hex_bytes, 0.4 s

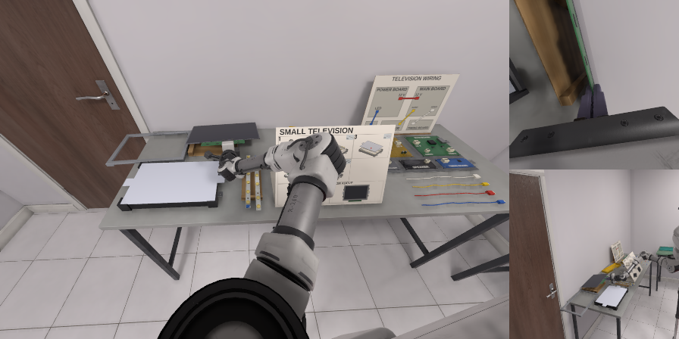R -118 537 696, -11 19 98, -3 -98 19, 2. Base. Camera 624, 0 72 70, 100 0 0

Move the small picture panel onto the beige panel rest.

7FA79480D7DF80280CFFF800800800
